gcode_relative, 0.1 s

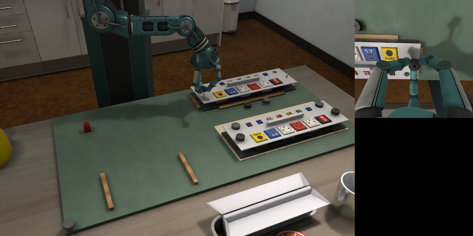R 8 345 837, 3 1 -100, 2 -100 -1, 21, tips 0 -18 151, 17 10 152, -16 9 151. Base. Camera 1004 403 1457, -79 -12 -61, -15 99 -1

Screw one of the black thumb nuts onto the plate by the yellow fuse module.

G91 G1 X-0.3 Y0.0 Z-0.5 A0.0 B0.0 C0.0 S6.3
